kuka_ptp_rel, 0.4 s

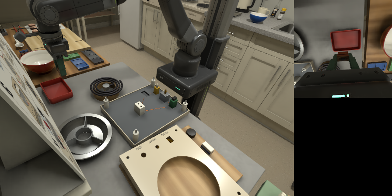R joints 6 51 49 0 80 -5, 698 -132 971, 0 0 -100, -2 -100 0, 35. Torso joints 415. Base. Camera 841 507 1345, -53 -55 -65, -76 65 8

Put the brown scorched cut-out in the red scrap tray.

PTP_REL {A1 0.90, A2 3.91, A3 -1.50, A4 0.01, A5 -2.44, A6 -0.90}
GRIP(0.0)
